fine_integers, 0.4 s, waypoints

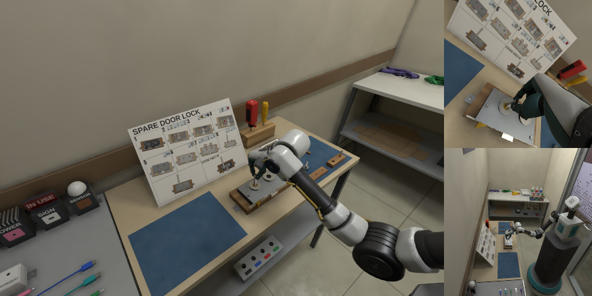R 588 -269 904, 3 0 -100, 96 -27 3, 0, tips 17 38 124, 17 56 126, 7 45 63, -10 43 56, -22 42 51. Base. Camera 320 224 1452, 52 -60 -61, -77 -64 -3
58839,-26856,90446,24888,18775,387,0,1652,3804,12436,1663,5557,12576,668,4472,6320,-987,4292,5587,-2192,4209,5113,0,0,0

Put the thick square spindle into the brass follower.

58839,-26856,89446,24817,18892,389,0,1805,5200,11939,1878,4104,12001,666,4443,6331,-996,4316,5566,-2158,4213,5125,-41,2,1
